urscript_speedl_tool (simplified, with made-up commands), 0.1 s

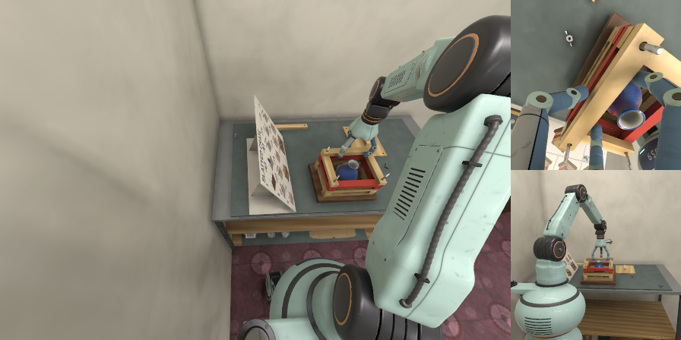R 387 573 471, 1 100 -3, 6 -3 -100, 76, tips 0 -21 146, 51 30 147, -50 30 147. Base. Camera 737, 0 84 54, 100 0 0

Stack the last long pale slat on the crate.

speedl(in_tool([0.000, 0.002, -0.070, 0.00, 0.00, 0.00]), a=5)
rq_move(119)
set_thumb([0.000, 0.000, 0.000])
set_index([0.000, 0.000, 0.000])
set_middle([0.000, 0.000, 0.000])
set_base([0.000, 0.000, 0.00])
